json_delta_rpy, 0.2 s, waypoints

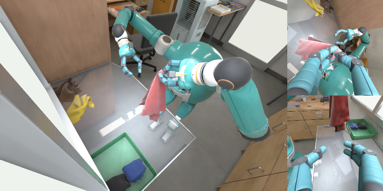R 417 -161 1073, 20 82 -53, 98 -20 7, 44, tips 0 -31 145, 12 30 147, -12 30 147. L 470 42 1238, -11 -76 -64, -45 -54 71, 0, tips 0 4 145, 12 -2 147, -12 0 146. Base. Camera 814 228 1574, -50 -38 -78, -71 69 12

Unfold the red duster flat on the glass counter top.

{"right": {"position": {"x": -0.2, "y": 0.0, "z": 0.4}, "rotation": {"roll": 0.0, "pitch": -0.1, "yaw": 0.1}, "grip": 0.36, "thumb": {"thumb_x": 0.0, "thumb_y": -0.9, "thumb_z": -0.3}, "index": {"index_x": 0.0, "index_y": 0.1, "index_z": -0.1}, "middle": {"middle_x": 0.0, "middle_y": -0.2, "middle_z": -0.1}}, "left": {"position": {"x": 0.4, "y": 0.5, "z": -0.2}, "rotation": {"roll": -0.1, "pitch": 0.2, "yaw": 0.2}, "thumb": {"thumb_x": 0.0, "thumb_y": -23.5, "thumb_z": -14.7}, "index": {"index_x": 0.0, "index_y": 20.0, "index_z": -11.4}, "middle": {"middle_x": 0.0, "middle_y": 17.0, "middle_z": -10.0}}, "base": {"forward": 0.0, "left": 0.1, "turn_left": 0.0}}
